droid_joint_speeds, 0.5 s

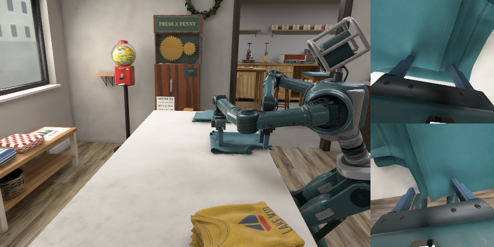R joints 104 2 -104 108 -83 70 79, 314 79 819, 3 6 -100, 42 -91 -4, 92. L joints 81 32 -78 84 -97 99 -105, 513 163 824, -6 3 -100, -41 91 5, 93. Torso joints 267. Base. Camera 36 1426 1296, 46 -85 -27, -88 -48 0

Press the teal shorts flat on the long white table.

[0.00, -0.02, 0.01, -0.01, 0.01, 0.01, 0.01, 0.17, 0.00, 0.03, 0.01, 0.03, 0.00, -0.01, 0.00, 0.19, 0.000, 0.000, 0.000, 0.000]
